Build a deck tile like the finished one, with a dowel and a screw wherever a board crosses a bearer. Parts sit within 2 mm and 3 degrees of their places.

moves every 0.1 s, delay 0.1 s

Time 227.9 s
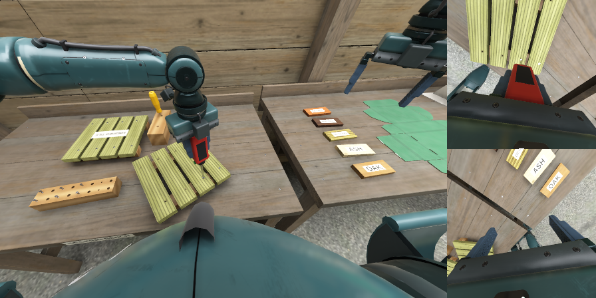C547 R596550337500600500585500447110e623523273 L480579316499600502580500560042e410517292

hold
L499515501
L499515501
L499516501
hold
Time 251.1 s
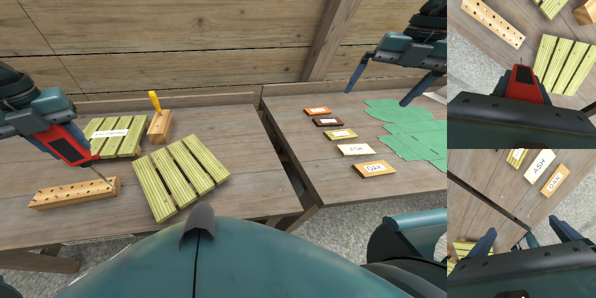C548 R596550337500600500585500447110e623523273 L418564301499600501582500558042e368523246

L552497490499499499500
L551497491e518482530
L550497492
L543498493
L535500494
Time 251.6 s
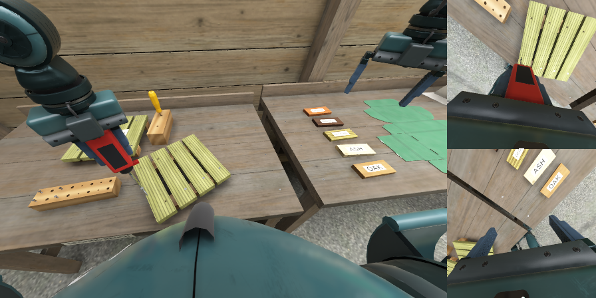C548 R596550337500600500585500447110e623523273 L442563297499600501581500558042e376516259

L525503495
L518505497
L510504499
L503501500
hold
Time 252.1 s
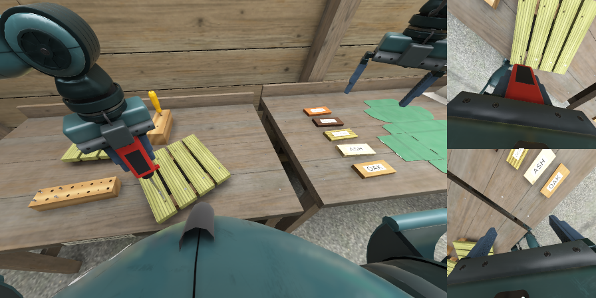C548 R596550337500600500585500447110e623523272 L452565295500600500581500558042e382513268

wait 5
L499499500
hold
hold
hold
L501505498501500501500
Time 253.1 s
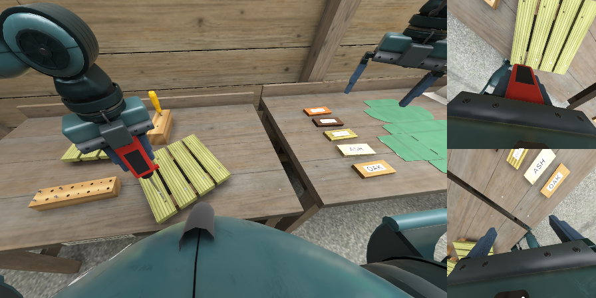C548 R596550337500600500585500447110e623523272 L452565295500600501581500558042e382513268

L501511496
L501513497501501501500
L500512499
L500513500
L500514500e500503501
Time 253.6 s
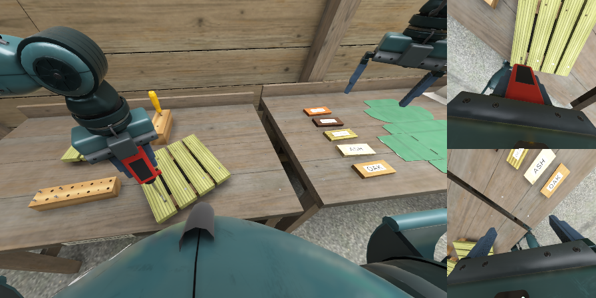C548 R596550337500600500585500447110e623523272 L452571294498600502582500558042e382515269

L500512500
L500509500
L499510500
L499510500
hold
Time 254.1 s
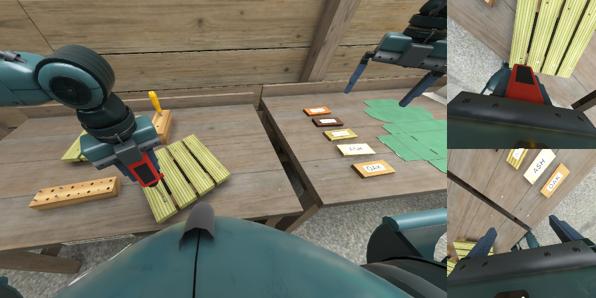C548 R596550337500600500585500447110e622523273 L452574294499600503581500558042e382516269

hold
hold
L499511500
L499512500
hold
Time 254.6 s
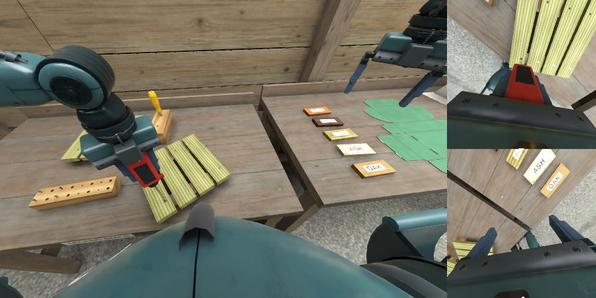C548 R596550337500600500585500447110e622523273 L452574294499600502581500558042e382516270

L499512500
L499512500
L499513500
hold
hold
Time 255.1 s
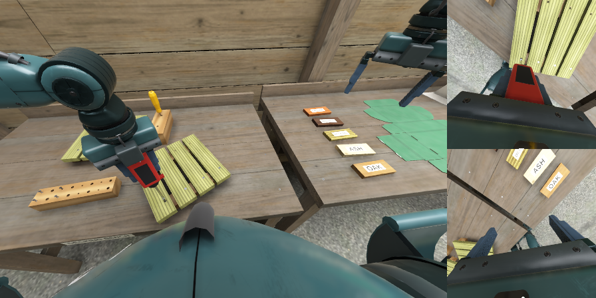C547 R596550337500600500585500447110e622523273 L452575294499600502581500558042e382516270

L498512500
L498513500
hold
hold
L499513500
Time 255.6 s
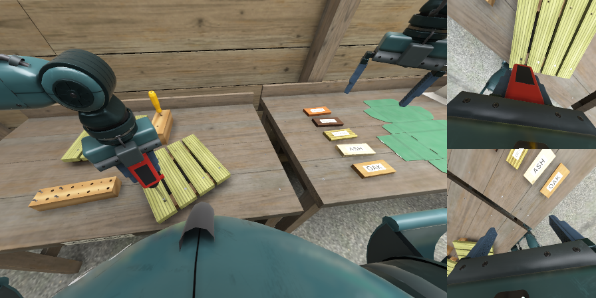C547 R596550337500600500585500447110e622523273 L452575294499600502581500559042e382517270

hold
L499513500
hold
L499513500
hold
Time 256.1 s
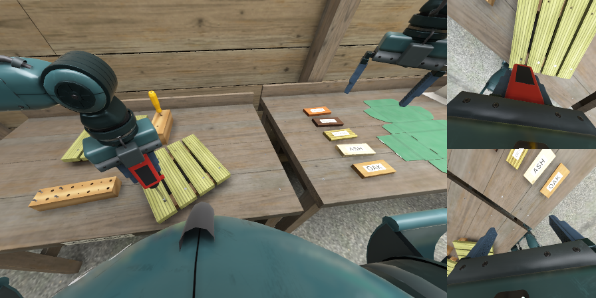C548 R596550337500600500585500447110e622523273 L452576294499600502581500559042e382517270

L498513500
L498513500
hold
L499513500
L499513500
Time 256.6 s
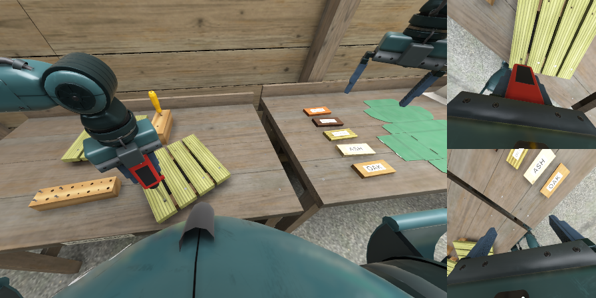C547 R596550337500600500585500447110e622523273 L452576294499600502581500559042e382517270

L499513500
L498513500
L498513500
L499513500
L499513500
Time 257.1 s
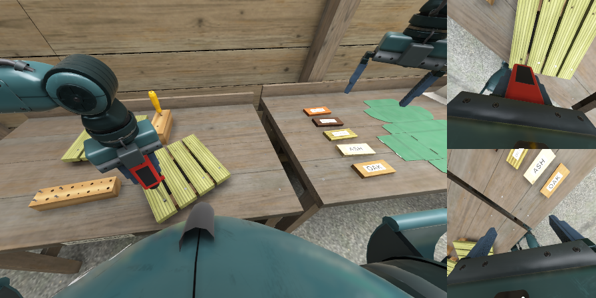C547 R596550337500600500585500447110e622523273 L452577294499600502581500559042e382517270

L499513500
L498513500
L498513500
hold
L499513500
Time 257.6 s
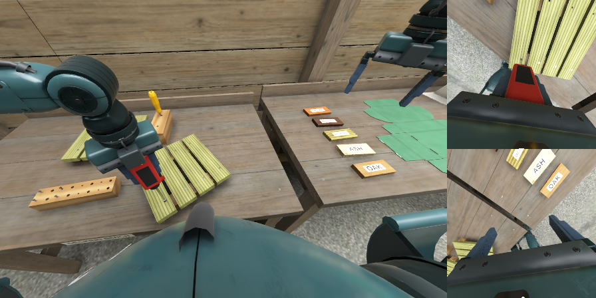C547 R596550337500600500585500447110e622523273 L452577294499600502581500559042e382518270

L499513500
hold
L498513500
L498513500
hold
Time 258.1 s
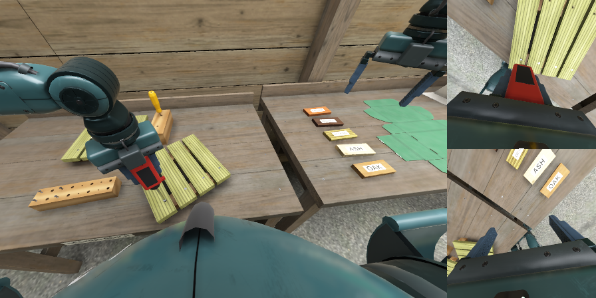C547 R596550337500600500585500447110e622523273 L452578294499600502581500559042e382518270

L499513500
L499513500
hold
L498513500
L498513500
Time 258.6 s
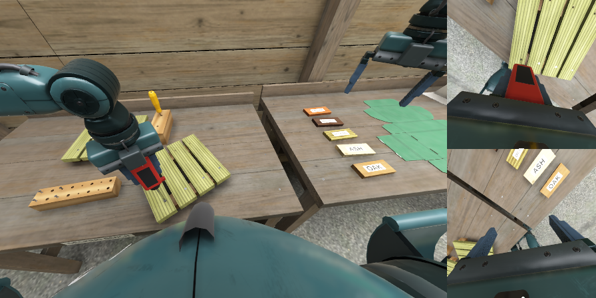C547 R596550337500600500585500447110e622523273 L452578294499600502581500559042e382518270

hold
L499513500
L499513500
hold
L498513500
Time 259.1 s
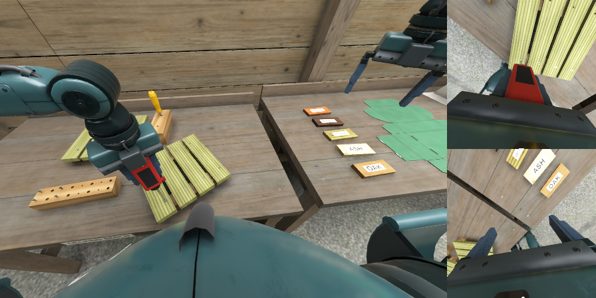C547 R596550337500600500585500447110e622523273 L452578294499600502581500559042e382518270

L498513500
hold
L499513500
L499513500
hold
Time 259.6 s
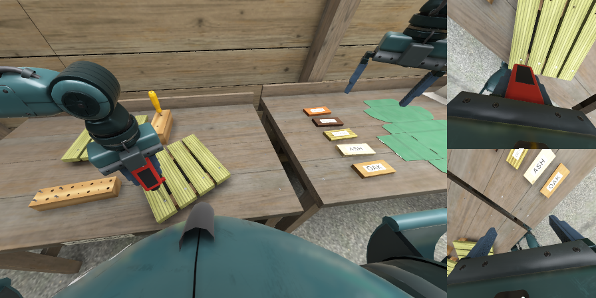C547 R596550337500600500585500447110e622523273 L452579294499600502580500559042e382518270

L498513500
L498513500
hold
L499513500
L499513500
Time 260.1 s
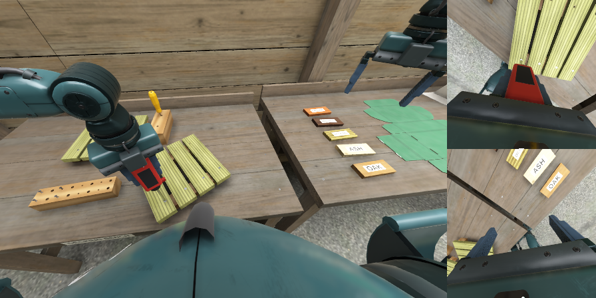C547 R596550337500600500585500447110e622523273 L452579294499600502580500559042e381519270

hold
L498514500
hold
hold
hold
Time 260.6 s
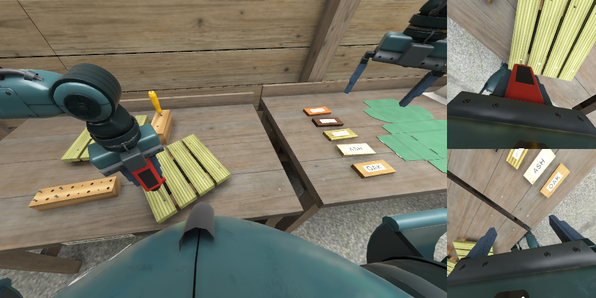C547 R596550337500600500585500447110e622523273 L452579294499600502580500560042e381519270

hold
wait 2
L499514500
hold
hold
L498513500
